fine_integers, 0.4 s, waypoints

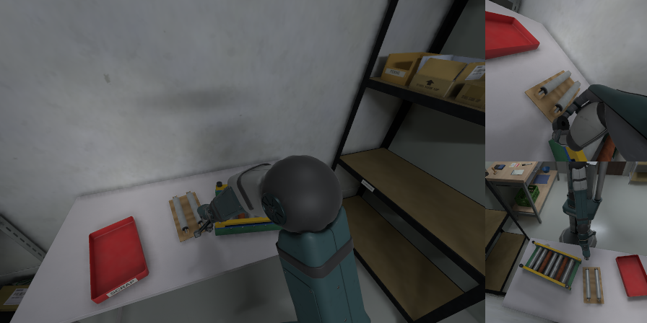R 488 261 107, 0 0 -100, 87 50 0, 12, tips 16 28 124, 16 66 125, 7 45 63. Base. Head -5 37. Camera 26 165 760, 80 -8 -59, -9 -100 0
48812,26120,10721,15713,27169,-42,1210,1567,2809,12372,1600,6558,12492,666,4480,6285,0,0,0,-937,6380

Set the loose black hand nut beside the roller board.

47839,27715,3650,15236,27438,-43,0,1669,4583,11861,1837,4764,11888,669,4486,6280,6,0,-1,-937,6379
